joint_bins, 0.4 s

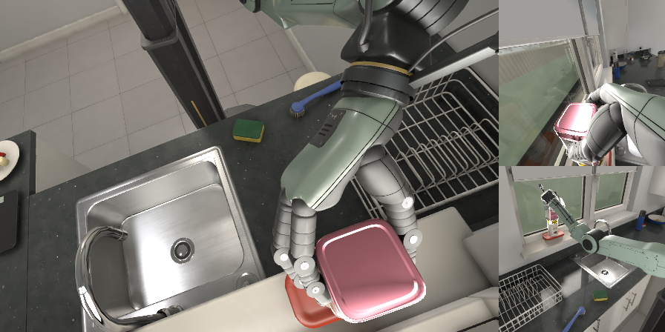R joints 72 74 46 -45 -78 108, 211 -889 503, 13 -76 -64, -99 -17 1, 69, tips 20 13 149, 26 101 150, 6 101 150, -16 99 145. Torso joints 768. Camera 149 -901 813, -8 43 -90, 97 -16 -17

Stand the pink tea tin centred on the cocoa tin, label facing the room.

128 126 127 128 130 130 119 128 128 128 128 128 128 128 128 128 128 128 128 128
